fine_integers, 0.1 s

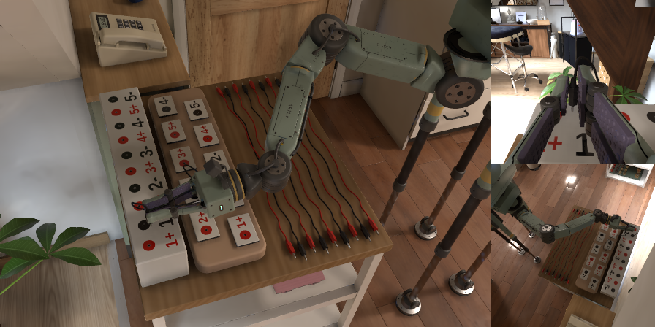R 1015 185 159, 99 6 -10, 6 -100 -1, 10. Base. Camera 1041 749 920, -23 -62 -75, -95 30 4
101519,18457,15875,-22912,-550,-20814,968,0,0,0

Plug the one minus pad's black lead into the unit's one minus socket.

102383,16788,14588,-23200,-306,-20897,46,2,-6,0
